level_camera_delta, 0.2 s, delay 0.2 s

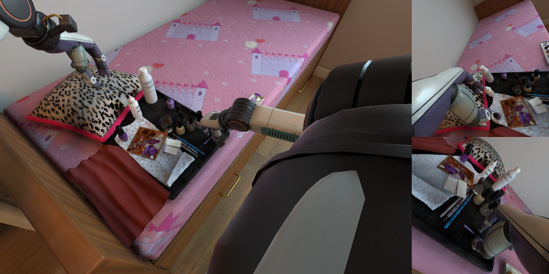R 20 587 433, 6 100 8, -77 0 64, 0, tips 17 33 122, 18 62 122, 7 32 70, -8 28 65, -17 31 57. L -277 318 428, 16 98 -10, 0 -10 -100, 40, tips 15 -20 122, 24 -75 123, 7 -75 123, -9 -32 79, -18 -32 70. Camera 615, 0 81 59, 100 0 0

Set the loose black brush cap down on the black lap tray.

R501499501500500500501t503523490i502478493m500500500r500500499l501500501 L500500500500500500501t500500500i500500500m500499500r500500499l500500500
